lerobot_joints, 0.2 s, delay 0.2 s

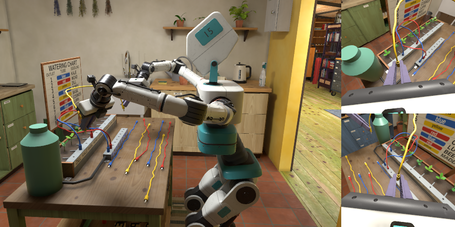R joints 123 41 -105 104 107 -47 22, 539 -38 222, 44 55 -70, 69 -71 -12, 12. L joints 120 62 -106 70 126 -68 -29, 615 361 229, 50 -48 -72, -61 -79 11, 12. Torso joints 235. Base. Camera 242 1375 570, 3 -96 -27, -100 -4 1
{"right_j1.pos": 122.7, "right_j2.pos": 41.3, "right_j3.pos": -104.8, "right_j4.pos": 104.4, "right_j5.pos": 106.5, "right_j6.pos": -46.9, "right_j7.pos": 22.1, "right_grip.pos": 9, "left_j1.pos": 119.6, "left_j2.pos": 61.6, "left_j3.pos": -105.9, "left_j4.pos": 69.9, "left_j5.pos": 125.9, "left_j6.pos": -68.5, "left_j7.pos": -29.4, "left_grip.pos": 9, "t1.pos": 235.3, "forward.pos": 0.0, "left.pos": 0.0, "turn_left.pos": 0.0}

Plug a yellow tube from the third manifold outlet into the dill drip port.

{"right_j1.pos": 120.1, "right_j2.pos": 27.8, "right_j3.pos": -112.3, "right_j4.pos": 104.5, "right_j5.pos": 81.8, "right_j6.pos": -33.4, "right_j7.pos": 52.9, "right_grip.pos": 0, "left_j1.pos": 111.2, "left_j2.pos": 58.2, "left_j3.pos": -105.3, "left_j4.pos": 66.7, "left_j5.pos": 127.1, "left_j6.pos": -55.8, "left_j7.pos": -27.8, "left_grip.pos": 0, "t1.pos": 234.5, "forward.pos": -0.1, "left.pos": 0.0, "turn_left.pos": 0.0}
